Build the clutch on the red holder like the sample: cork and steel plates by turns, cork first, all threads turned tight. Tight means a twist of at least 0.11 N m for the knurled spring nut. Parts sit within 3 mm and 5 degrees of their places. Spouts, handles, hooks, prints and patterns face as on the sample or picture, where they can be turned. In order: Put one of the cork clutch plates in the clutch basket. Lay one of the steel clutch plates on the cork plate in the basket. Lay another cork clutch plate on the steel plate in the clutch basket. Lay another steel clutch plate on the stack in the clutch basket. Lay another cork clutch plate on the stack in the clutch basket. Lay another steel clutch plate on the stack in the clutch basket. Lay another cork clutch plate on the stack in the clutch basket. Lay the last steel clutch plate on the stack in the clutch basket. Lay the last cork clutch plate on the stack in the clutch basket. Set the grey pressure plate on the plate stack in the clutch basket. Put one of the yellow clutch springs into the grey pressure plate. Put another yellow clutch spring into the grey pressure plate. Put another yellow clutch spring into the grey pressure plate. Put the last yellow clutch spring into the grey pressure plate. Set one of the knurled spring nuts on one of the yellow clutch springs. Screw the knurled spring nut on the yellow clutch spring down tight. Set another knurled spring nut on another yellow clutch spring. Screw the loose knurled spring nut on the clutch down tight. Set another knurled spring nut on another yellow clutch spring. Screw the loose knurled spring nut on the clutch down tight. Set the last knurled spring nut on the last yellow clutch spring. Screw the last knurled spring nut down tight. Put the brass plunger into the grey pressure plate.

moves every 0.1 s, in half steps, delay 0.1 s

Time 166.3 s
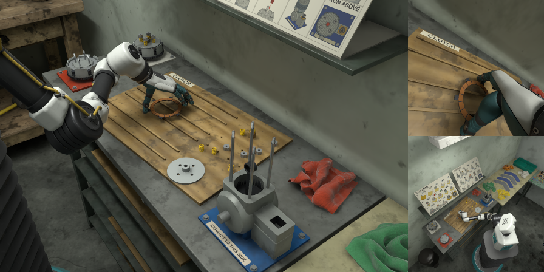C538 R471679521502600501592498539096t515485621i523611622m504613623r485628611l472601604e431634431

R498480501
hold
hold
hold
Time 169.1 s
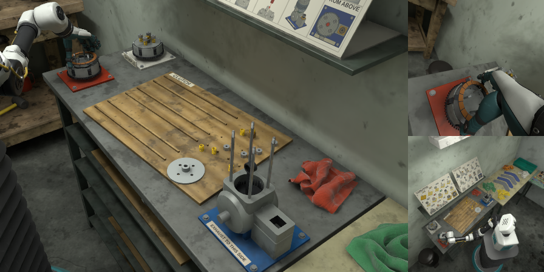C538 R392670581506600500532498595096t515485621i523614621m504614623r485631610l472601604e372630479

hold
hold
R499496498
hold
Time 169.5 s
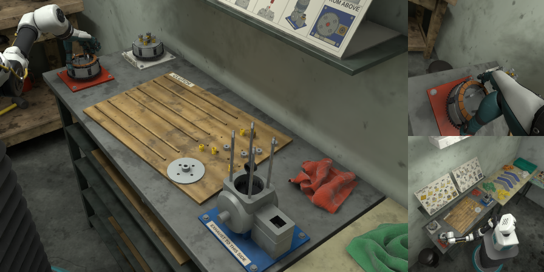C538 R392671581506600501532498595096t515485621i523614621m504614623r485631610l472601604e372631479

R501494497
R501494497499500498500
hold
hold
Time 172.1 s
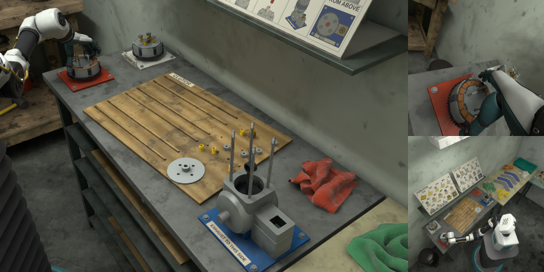C538 R392674580506600500532498595096t515480618i522617618m504617620r487621614l472611597e373631478

Rr501496501l500501499
R497494499
R499480498t498500500
R498464497
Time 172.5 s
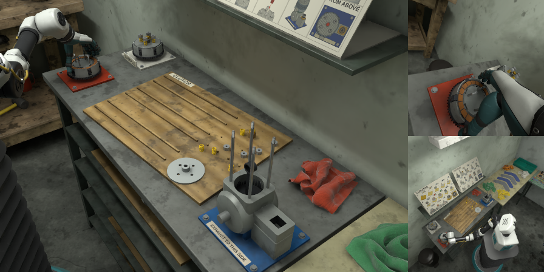C538 R392673581506600500532498595096t517479618i521615619m504616620r488616616l472611598e373631478

R496444498
R496434498
R497442499
R499460498
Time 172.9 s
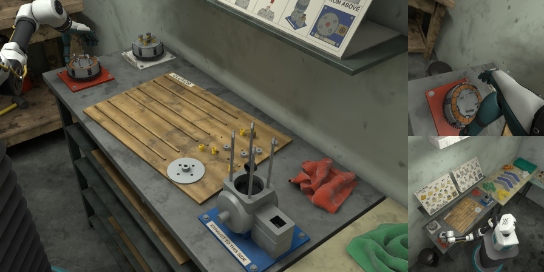C538 R392662580506600501532498595096t515479618i521615619m504616621r488616616l473610598e372630479

R499480498
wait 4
R496496498
hold
hold
hold
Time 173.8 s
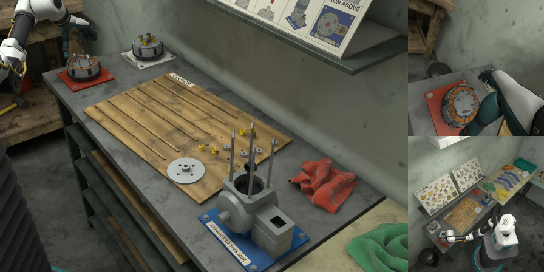C538 R392659580506600500532498595096t515479618i521615619m504616621r488616616l473610598e371629480

Rm500499500l499503498
Rt500502501i501498502m501498501r500491503l499502498
Rt500505503i502494504m501495502r500458501l501480509
Rt500508504i502491505m502493504r501430476l505445504
Rt500508504m502493504r502437456l507430478
Rt500505502i501496502r502466451l505449456
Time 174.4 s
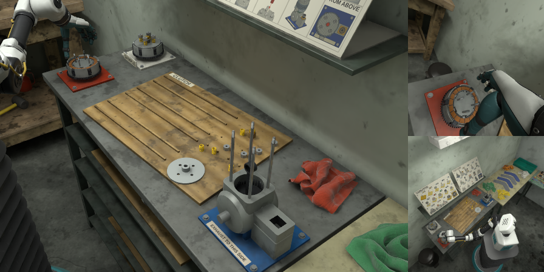C538 R392659580506600500532498595096t515484621i523608623m505610623r489559608l475574606e371629480

Rl503479462
Rl501498480
Rr500501497
R506496490501496502500t500516501i500488501m500488500r500500498l500501496
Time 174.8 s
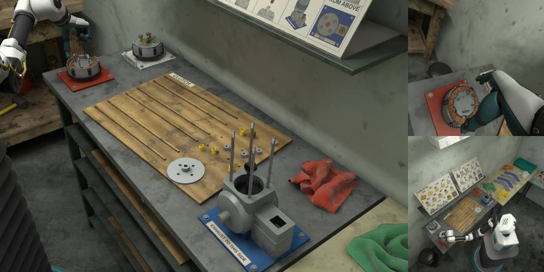C538 R392659580506600500532498595096t515488623i524606624m506607625r490540568l479538564e371629480

R521496472499492503500t500517501r500500499
R541498447498484505500t500515501i500487500m500488500
R558498428499478507500t500513500i500489500m500488500
R567496416499474507500t500514500i500488500m500488500
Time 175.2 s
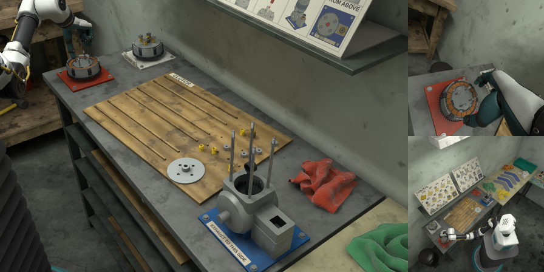C538 R398659573503600500525499597073t515505624i524592625m506594625r490540566l479539560e379635473

R570496412499474503500i500488500m500488500
R568498413498474501500t500505500i500489500m500488500
R567500416498472501500t500502500i500495500m500495500
R567506416498472501500t500502500i500496500m500495500
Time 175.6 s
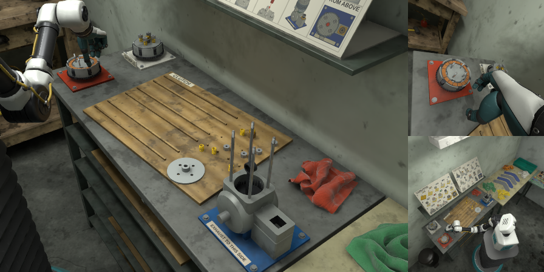C538 R411659558501600500509500600048t515517624i524579625m506581625r490540566l479539560e394641462

R565520417500474500500t500503500m500499500
R564532418500476500500t500501500i500499500m500498500
R560536420499476503500t501505499i500497499m500497499r500500499l500500499
R555534427499478503500t500499500i500500499m500499500r500500499l501500500
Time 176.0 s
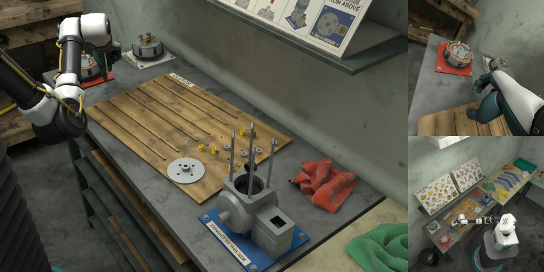C538 R425663541501600500489500599042t515519624i524575625m506577625r490540566l479539560e421638441

R548530438500480500500t500499500i500501500r499500500
R536522454500484500500i500502501r500500501
R523514471500490500500
R513508483
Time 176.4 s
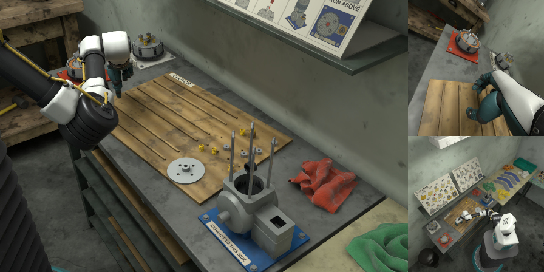C538 R435670528500600500475500597042t515519624i524576625m506575625r490540566l479539560e442624425

R503502494500498500500
hold
R498498501
hold
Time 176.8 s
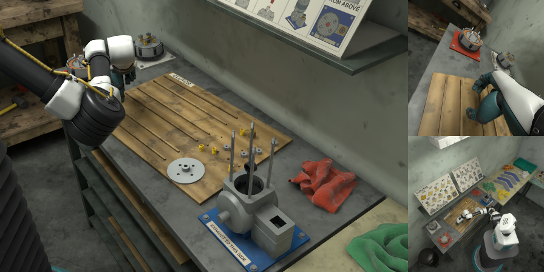C538 R437671525500600500473500596042t515518624i524576626m506575625r490540566l479539560e446620423

hold
hold
R498500501
hold
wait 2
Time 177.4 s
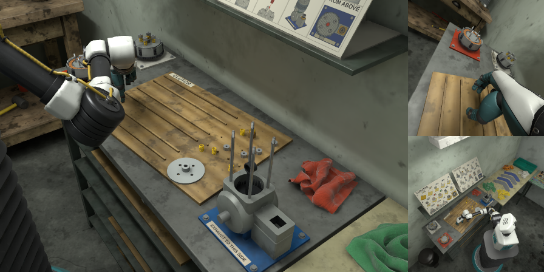C538 R437672525500600500473500596042t515518624i524576626m506575625r490540566l479539560e445621423

B499499498
B495495493
R498496501 B490490485
B485484476
B480479468
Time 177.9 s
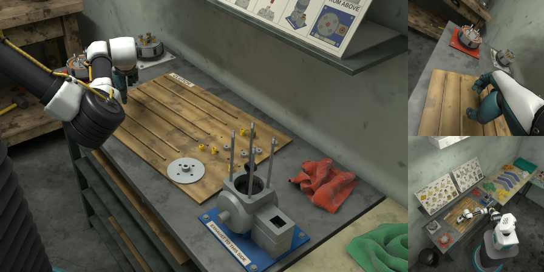C538 R440672522500600500475500597042t515518624i524576626m506575625r490540566l479539560e447621419

B476476463
B472473458
B471471455
B470471454
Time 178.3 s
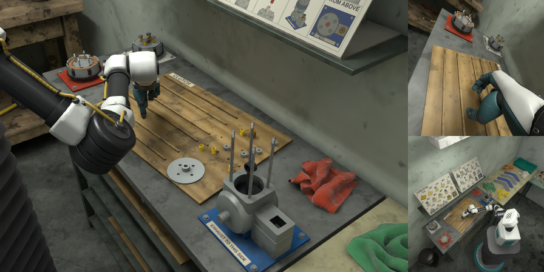C538 R462672497500600500487500599042t515518624i524576626m506575625r490540566l479539560e457621390

B471472455
B472473457
B474474460
B478477466
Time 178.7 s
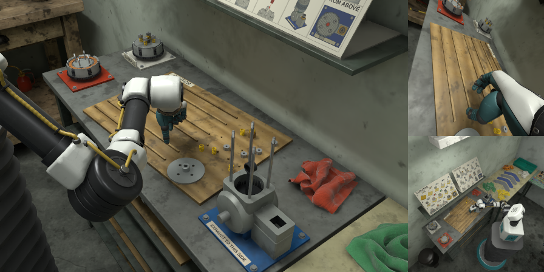C538 R479672472500600500498500600042t515518624i524576626m506575625r490540566l479539560e461621370

B483482473
B487487480
B492493488
hold
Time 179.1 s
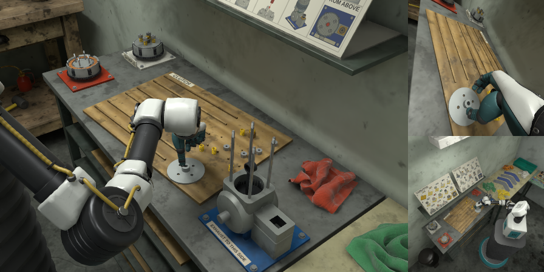C538 R490672451500600500506500600042t515518624i524576626m506575625r490540566l479539560e463621352

hold
hold
hold
hold
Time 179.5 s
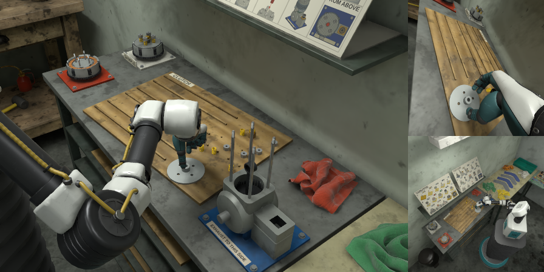C538 R490671450500600500507500600042t515518624i524576626m506575625r490540566l479539560e463621350

hold
hold
hold
hold
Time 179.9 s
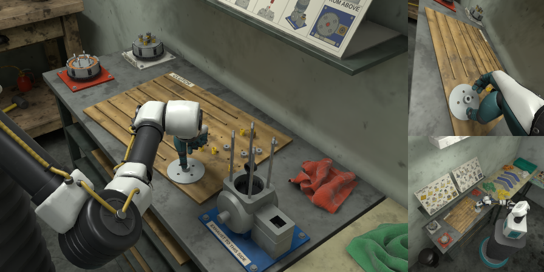C538 R491672450500600500507500600042t515518624i524576626m506575625r490540566l479539560e463621350

hold
R498512509
R497528513
R497534510
